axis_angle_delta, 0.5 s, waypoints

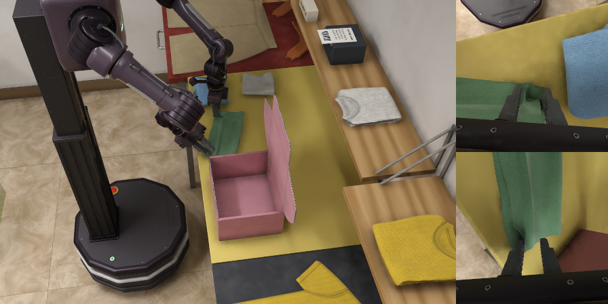R 372 -127 32, 64 -20 -74, 71 -22 67, 24. L 427 79 28, 0 0 -100, 31 95 0, 32. Base. Camera 287 -1337 1397, 8 66 -75, 99 -14 -1

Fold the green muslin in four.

right position: -1.9 -0.1 4.6; rotation: 0.75 0.00 -0.66 25.8; gripper: 2.7
left position: 3.4 0.2 2.1; rotation: -0.27 -0.96 -0.01 5.7
base: 0.0 0.0 0.0
